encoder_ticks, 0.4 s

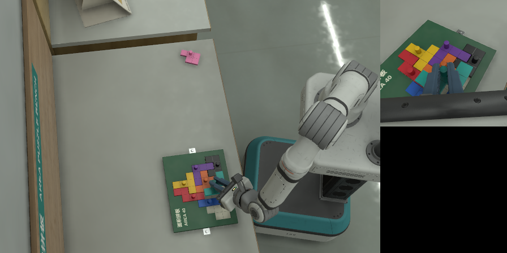R joints -60 49 115 109 -56 158, 437 299 75, 63 -48 -61, -59 -81 2, 11. Torso joints 588. Base. Camera 540 852 1676, 0 -42 -91, -99 -13 6
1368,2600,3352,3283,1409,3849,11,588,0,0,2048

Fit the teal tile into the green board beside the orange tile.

1358,2627,3343,3279,1388,3891,7,588,0,0,2048
